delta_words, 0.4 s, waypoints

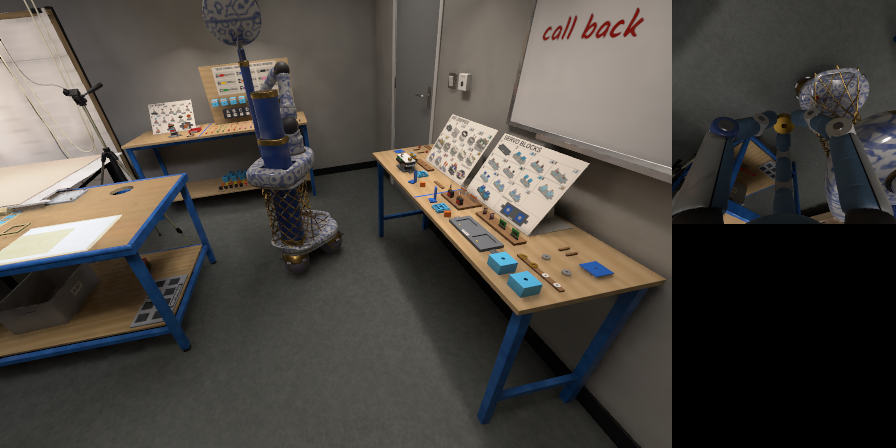R -554 501 2210, 0 100 0, 56 0 -83, 19, tips 0 -17 146, 15 9 146, -16 8 146. Base. Camera 1392, -5 53 85, 100 9 0

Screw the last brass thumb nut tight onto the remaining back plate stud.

R near 1 tipaway 0 close 15t500505498i494495497m507496497 B472460353
